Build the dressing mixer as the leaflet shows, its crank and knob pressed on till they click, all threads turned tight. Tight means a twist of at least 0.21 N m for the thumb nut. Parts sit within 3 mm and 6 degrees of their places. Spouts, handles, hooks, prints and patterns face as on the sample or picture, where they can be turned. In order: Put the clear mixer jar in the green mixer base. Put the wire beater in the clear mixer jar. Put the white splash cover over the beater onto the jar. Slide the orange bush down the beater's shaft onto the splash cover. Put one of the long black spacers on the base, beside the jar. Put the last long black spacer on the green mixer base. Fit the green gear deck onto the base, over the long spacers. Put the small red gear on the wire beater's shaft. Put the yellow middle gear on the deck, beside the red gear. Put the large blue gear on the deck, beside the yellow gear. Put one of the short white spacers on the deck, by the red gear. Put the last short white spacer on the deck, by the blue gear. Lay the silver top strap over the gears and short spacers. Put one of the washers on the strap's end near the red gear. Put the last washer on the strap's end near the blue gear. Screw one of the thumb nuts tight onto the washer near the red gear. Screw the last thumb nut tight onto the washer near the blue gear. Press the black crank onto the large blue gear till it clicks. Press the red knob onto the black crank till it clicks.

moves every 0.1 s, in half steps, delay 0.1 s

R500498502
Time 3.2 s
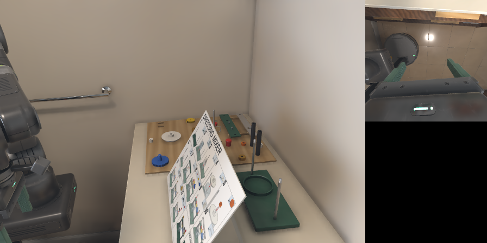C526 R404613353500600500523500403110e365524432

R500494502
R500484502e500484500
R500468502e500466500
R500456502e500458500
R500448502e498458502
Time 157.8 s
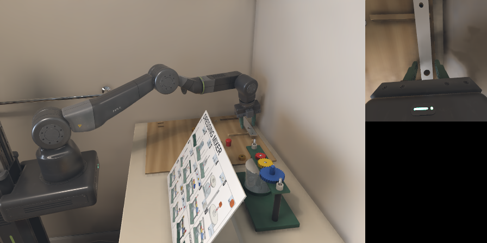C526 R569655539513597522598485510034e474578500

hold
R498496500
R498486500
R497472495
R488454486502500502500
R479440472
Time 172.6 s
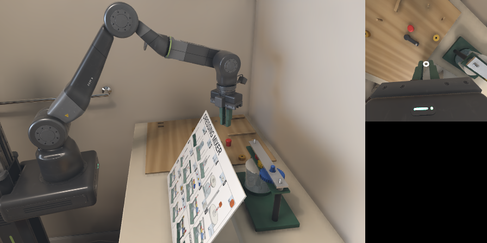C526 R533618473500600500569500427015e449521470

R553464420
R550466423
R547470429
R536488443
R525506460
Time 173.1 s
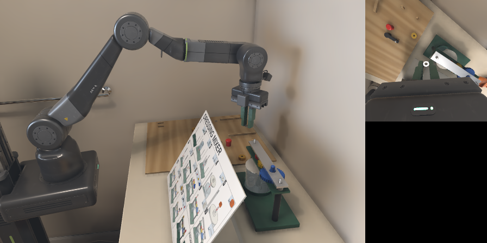C526 R548609452500600500569500427015e458529461

R514518478
R503520492
R498512500
hold
hold
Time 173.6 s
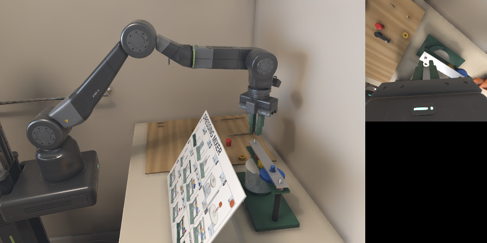C526 R552613446500600500569500427015e462533458

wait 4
R496498501
hold
R498498502
hold
hold
R498508502
R498516502
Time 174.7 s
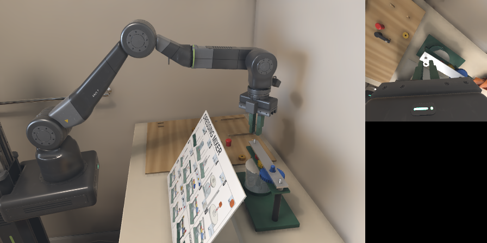C526 R552613446500600500569500427015e462533458

R498520502
R498520502
R498518502
R498516502
R498514500
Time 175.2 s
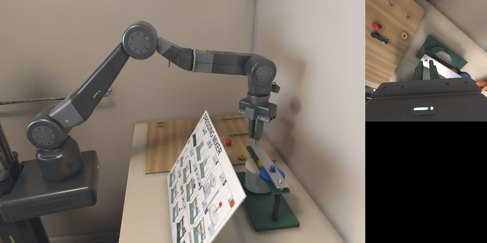C526 R552619447500600500569500427015e464535458

R498514500
R498512500
R498510502
R498506502
hold
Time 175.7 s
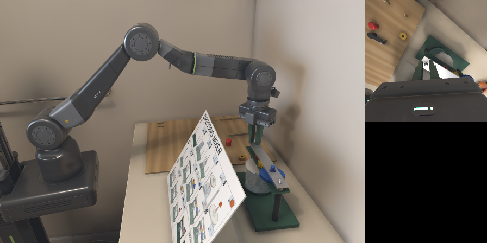C526 R552622446500600500569500427015e464536458

hold
R498498500
hold
hold
hold
R498498502500500500511
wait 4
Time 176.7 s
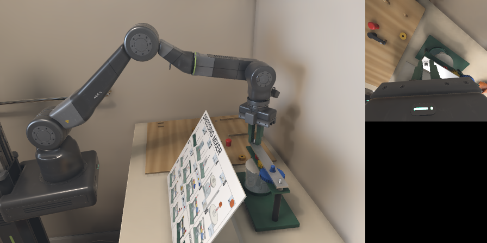C526 R552622447500600500569500427026e464536458

hold
R498496500
R496486499
R495472503
R496454511
R494454525500500498500
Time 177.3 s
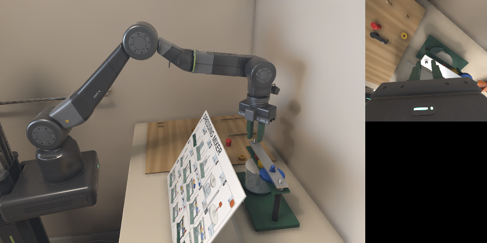C526 R552618447500600500569500427026e464535458

R490474547503502496500
R488500571
R485518589503500496500
R483526599503500496505
R481528600505502497500
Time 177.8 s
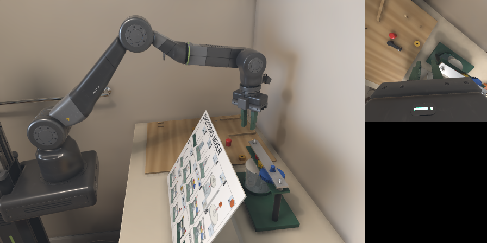C526 R549616465503600502568500427026e459531465

R482530602505502497500
R482528602503502494500
R483528600503502494500
R483528600505500497500
R483530600505500497500
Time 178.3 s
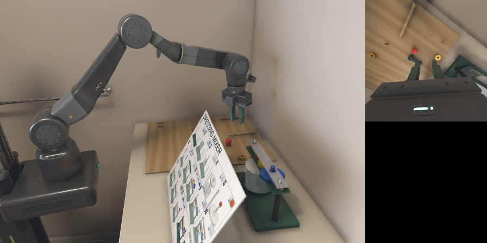C526 R545625495507600505567500426031e456531480

R483528600505502497500
R483526600505502495500
R483528600505500495500
R481530598505500497500
R483528599505502497500
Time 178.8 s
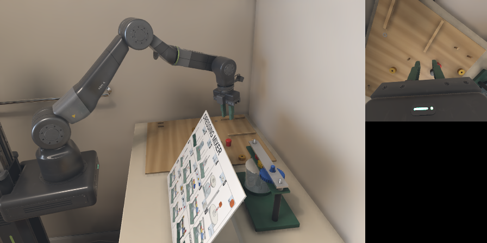C526 R541633521510599508566500425031e454534491

R483528600505502495500
R483528600
R483528599503500496500
R483528597505502495500
R484530591
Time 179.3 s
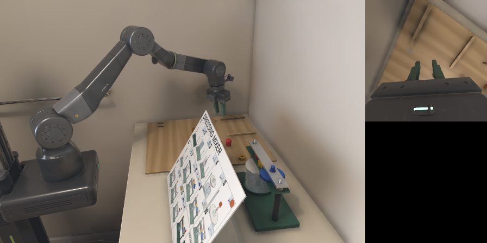C526 R536642552514598512565500424031e452544509

R487536573505500497500
R491540549
R494532521
R497522506
hold
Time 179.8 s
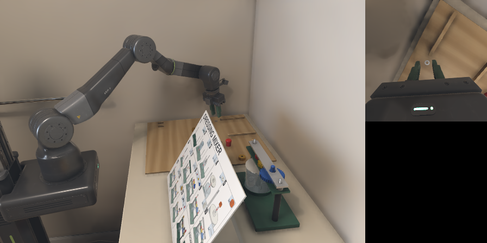C526 R534651564516598513565500424031e452552516

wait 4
R498498498
hold
R499498496
hold
R501498496
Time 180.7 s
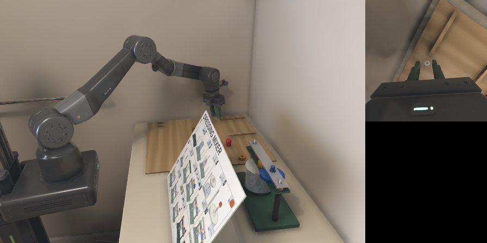C526 R534652564516598513565500424031e452552516

hold
hold
R498502498
R498510498
R498518498
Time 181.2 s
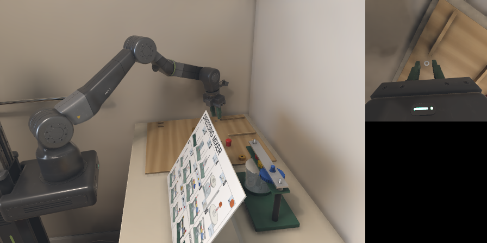C526 R534653564516598513565500424031e453553516

R499522496
R499518496
R498512498
hold
hold
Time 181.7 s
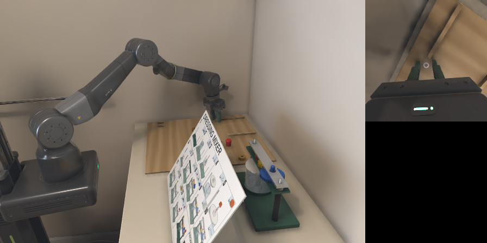C526 R534658563516598513565500424031e454555516

R498502498500500500480
hold
hold
hold
R498500498
R498488498
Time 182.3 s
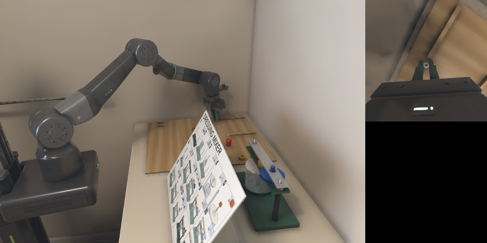C526 R534658563516598513565500424014e454555517

R498472498500500500496
R499446494
R500428488
R500450488
hold
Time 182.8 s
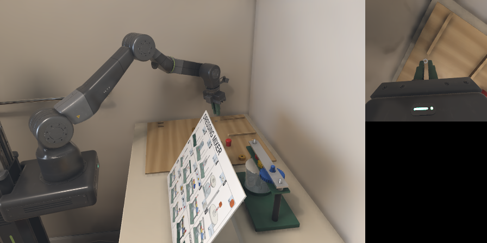C526 R535646562516598513565500424010e452550514

hold
R498498498500500500504
hold
R498500498500500500521
R500506500
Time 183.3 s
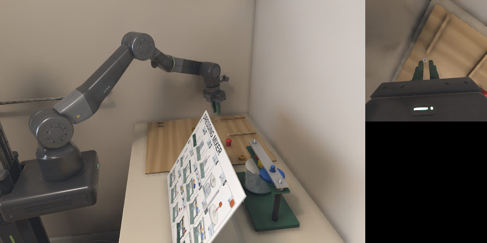C526 R534646562516598513565500424025e451549514

R500514502500502500500
R498522502
R498526502500504500500
R499526504
R499524504
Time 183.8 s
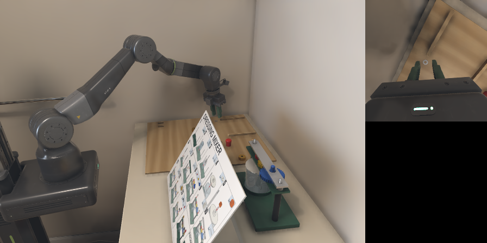C526 R535652563516598512563500422031e452552515

R498524500500502500500
R498522498
R498518498
R498512498
hold
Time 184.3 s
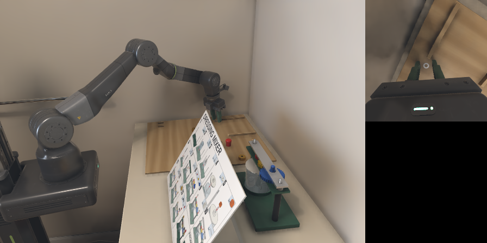C526 R535658563516598512562500422031e454556517

hold
R498502498500500500482
hold
hold
hold
hold
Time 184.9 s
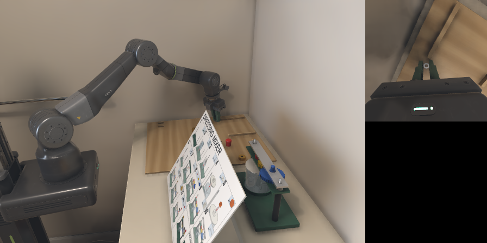C526 R535658563516598512562500422014e454556517

hold
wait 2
R497504493500500502500
R496504489497500504500
R493504483495500507500
R491504480492500511500
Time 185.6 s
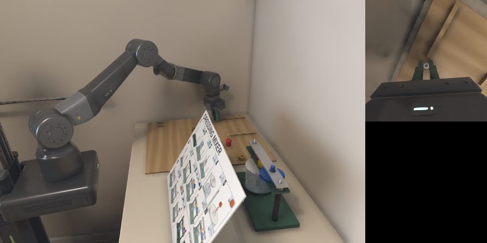C526 R534658563515598512562500422014e454556517

R490504478490500512500
R490504478490500512500
R492504478492500513500
R492502478492500513500
R493502483492500509500
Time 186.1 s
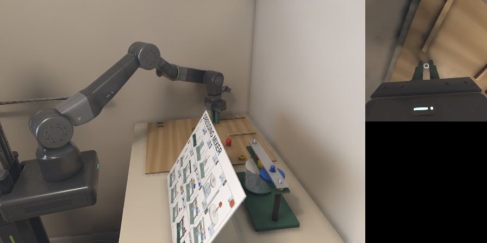C526 R532658557503600503562500422015e457560516

R496502489
R497502493
hold
hold
hold
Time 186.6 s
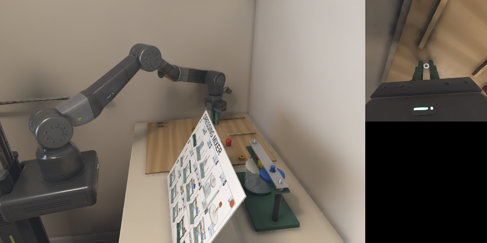C526 R532658556500600500562500422014e457561516

R498490498
R499474496
R501450484500500500500
R504436468
R508440441
R511454415
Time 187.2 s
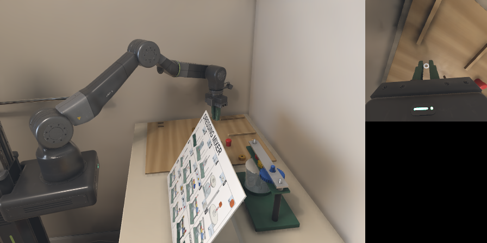C526 R532649552500600500562500422015e456555513

R513462401
R516464397
R516464397
R514464397
R514464397
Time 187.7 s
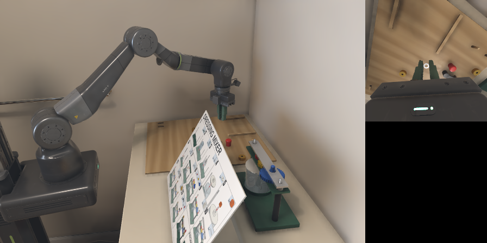C526 R536638527500600500562500422014e456541499

R514464397
R514464397
R516464397
R516464397
R514464397
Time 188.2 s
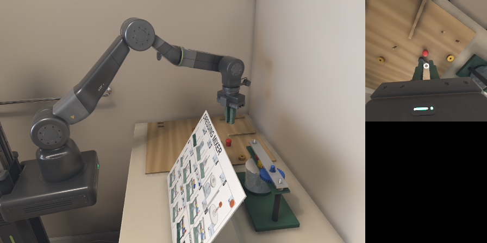C526 R541629498500600500562500422015e457533483

R514466397
R514464397
R516464399
R516466399500502500500
R516468397
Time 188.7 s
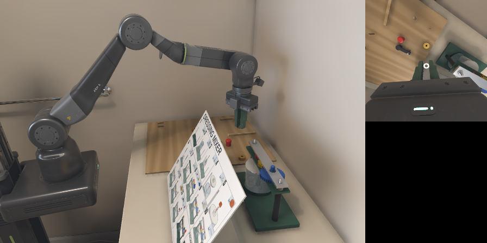C526 R545619470500600500562500422015e458530469

R514470397
R514476397
R514480395
R514484395
R514486395
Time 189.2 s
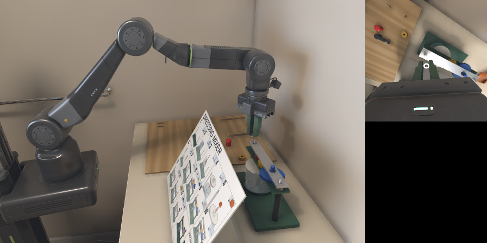C526 R550612441500600501562501421015e461532455

R516490395
R517494393
R515498393
R514498397
R511500413
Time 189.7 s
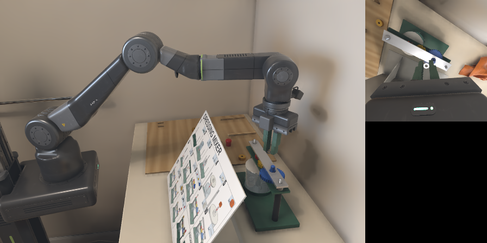C526 R555610408500600501562501421015e469545437

R508502430
R505508458
R501514482
R499508496
hold
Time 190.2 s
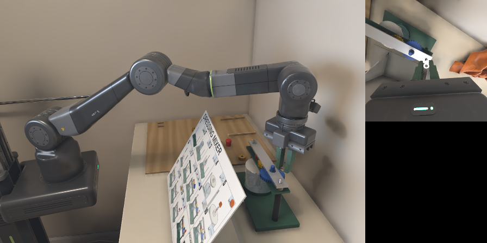C526 R558612395500600501562501421014e473553432

hold
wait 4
R495498505
hold
hold
hold
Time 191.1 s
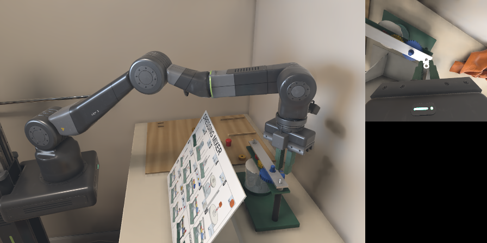C526 R558613395500600500562500421014e472552432

R498506502498500498500
R500516502
R499520504
R498520502
R498518502
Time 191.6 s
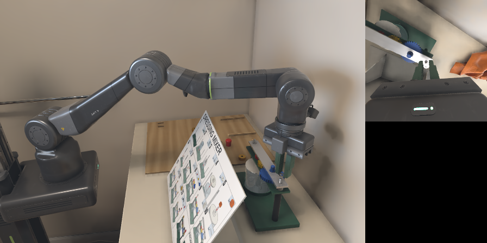C526 R558617395501600500562499421014e472552432

R496514501
R498514502
R498512502
R498512502
R498510502
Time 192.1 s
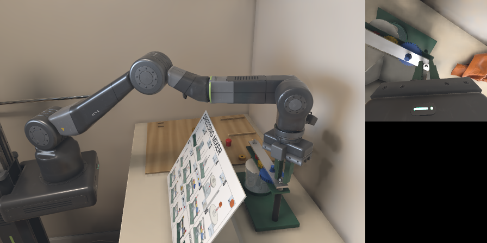C526 R558621395501600500562499421015e473552432

hold
hold
R498500502
hold
R498500502500500500511
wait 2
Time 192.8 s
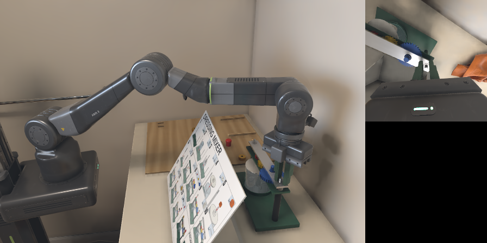C526 R558622395500600500562500421015e473553432

hold
hold
hold
R495494503
R495482503
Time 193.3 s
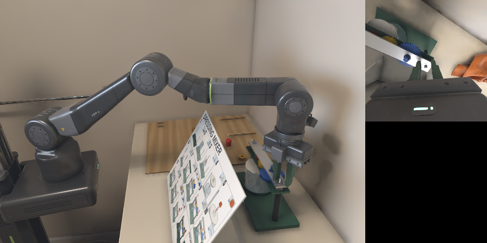C526 R558622395500600500562500421025e473553432

R495464505
R494446513
R486448532
R476466559500498500500
R468486582
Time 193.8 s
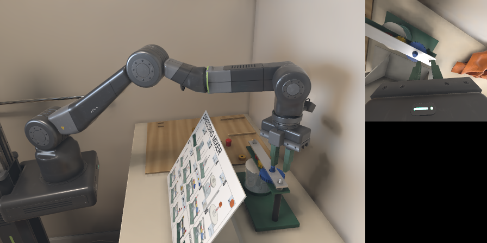C526 R556612400501600500562499421026e470548434

R463498595
R460502601500498500500
R460502601
R460502601500498500518
R460504601
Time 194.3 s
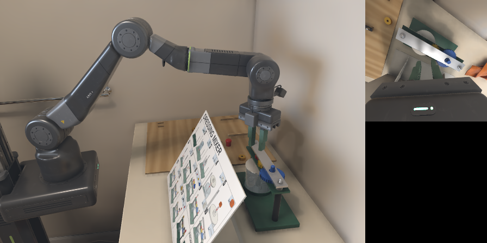C526 R546612426501600500563499422026e460531447

R460504601500498500500
R460506601
R460510601502498500500
R460512599
R462514599500498500500
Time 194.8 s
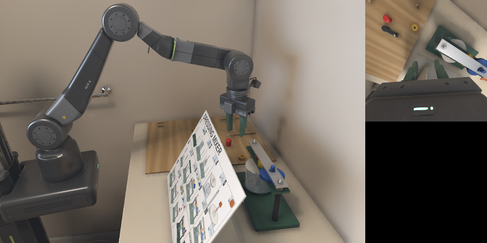C526 R536615454501600500564499423044e451521460

R462516599
R460518599502498500500
R461520597
R461524595500498500500
R463526595
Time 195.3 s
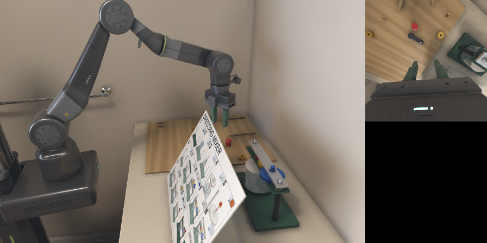C526 R526620481501600500566499425044e444518472

R463528595502498500500
R463530595
R461532595500498500500
R461532595500498500500
R463532593
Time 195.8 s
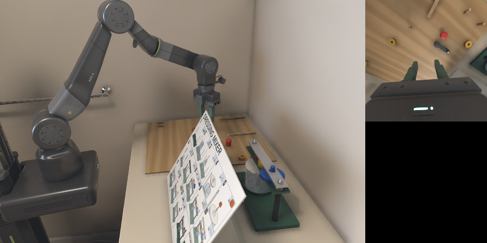C526 R516629508500600499567499426044e441519485

R464532591502498500500
R464536591
R464540589500498500500
R471550574500498500500
R479560549
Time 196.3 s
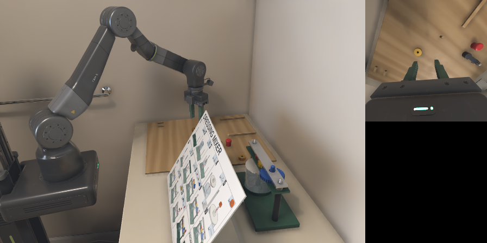C526 R505641535500600499568499427044e439527503

R489558527
R494542509
R498522500
R498506498
hold
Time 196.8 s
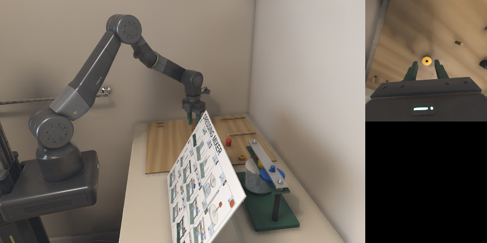C526 R504651539500600500568500427044e442532507

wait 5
R501498494
hold
hold
R498498498
hold
hold
R498502498
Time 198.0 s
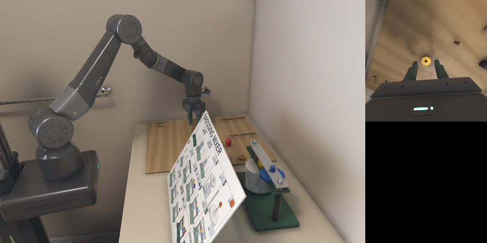C526 R504651538500600500568500427044e442532507

R498508498
R498516498
R498524498
R498524498
R498516498
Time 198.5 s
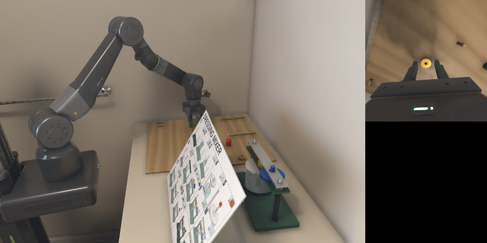C526 R504656538500600500568500427044e443534508

R498506498
hold
R498498498500500500480
hold
hold
hold
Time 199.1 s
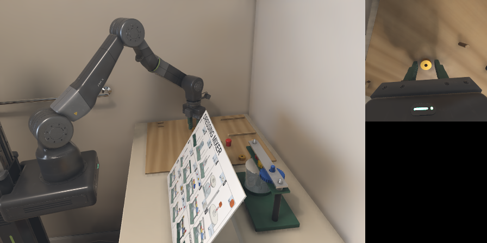C526 R504658538500600500568500427039e444535509

hold
R498490498
R498478498502500500495
R501458494
R504436487
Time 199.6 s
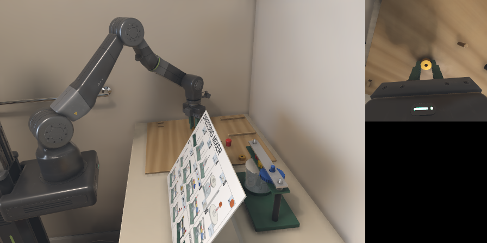C526 R504655538500600500568500427027e442532507

R514426468
R526426446
R537440427
R541454418
R544462412
